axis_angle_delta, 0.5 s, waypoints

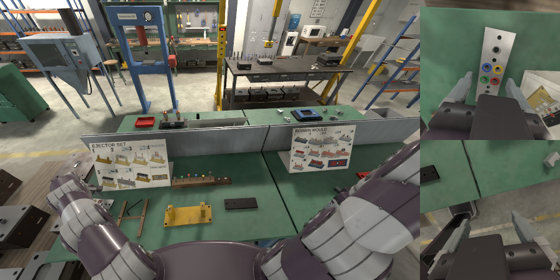R 239 -498 259, 0 0 -100, 0 -100 0, 94. L 398 630 34, 0 0 -100, 100 -8 0, 76. Base. Camera 24 0 858, 72 -1 -69, -2 -100 0

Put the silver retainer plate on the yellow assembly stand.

right position: 0.0 0.0 0.0
left position: 0.0 0.0 -1.9; rotation: 0.77 -0.64 -0.01 0.6
base: 0.0 0.0 0.0
